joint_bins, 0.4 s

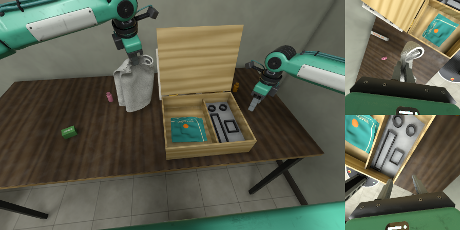R joints 89 65 -94 100 89 -85 -5, 573 -409 213, 0 0 -100, 65 -76 0, 56. L joints 104 26 -89 91 84 -89 -5, 669 77 392, 34 1 -94, -89 -33 -32, 10. Torso joints 699. Base. Head -6 49. Camera 134 -9 687, 65 -6 -75, -10 -100 0

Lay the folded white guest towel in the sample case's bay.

128 128 128 128 128 128 128 131 130 88 126 98 125 129 113 14 128 128 128 128 128 128
